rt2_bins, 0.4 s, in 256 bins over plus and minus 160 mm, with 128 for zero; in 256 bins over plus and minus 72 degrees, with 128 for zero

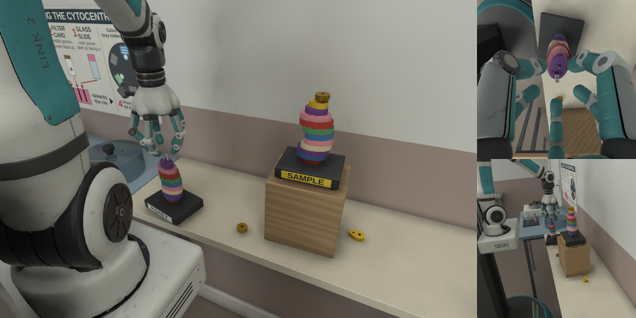R 389 153 198, -1 1 -100, 56 -83 -1, 49, tips 0 -32 146, 33 -11 146, 18 26 146, -20 27 146, -30 -10 146. Camera -78 -296 523, 76 40 -51, 45 -89 -3

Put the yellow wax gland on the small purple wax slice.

0 128 128 130 128 128 128 179 128 128 128 126 129 128 128 128 128 128 128 128 128 128 128
